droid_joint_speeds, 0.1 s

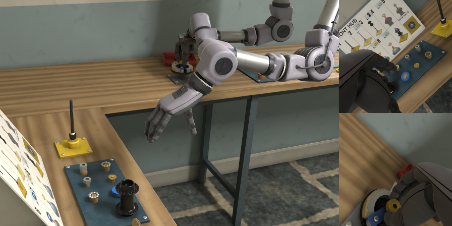R joints -10 0 99 -39 -82 78, 357 -382 864, -3 -6 -100, 24 -97 5, 21, tips 16 27 124, 22 63 124, 5 63 125, -12 43 56, -28 40 51. L joints 22 22 83 23 -68 -3, 593 425 960, 0 0 -100, -100 0 0, 96, tips 15 12 123, 26 -105 124, 5 -106 125, -16 -106 122, -40 -102 103. Torso joints 570. Base. Camera 860 1470 1524, -22 -88 -43, -97 22 5

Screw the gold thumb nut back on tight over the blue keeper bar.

[0.59, 0.03, -0.61, 0.22, -1.21, 1.52, 0.94, 0.000, 0.000, 0.000, 0.000, 0.000, 0.000, 0.000, 0.000, 0.000, 0.000, 0.000, 0.000, 0.000, 0.000, 0.000, -0.01, 0.01, 0.01, 0.00, 0.00, 0.00, 0.00, 0.000, 0.000, 0.000, 0.000, 0.000, 0.000, 0.000, 0.000, 0.000, 0.000, 0.000, 0.000, 0.000, 0.000, 0.000, 0.000, 0.000, 0.000, 0.00]
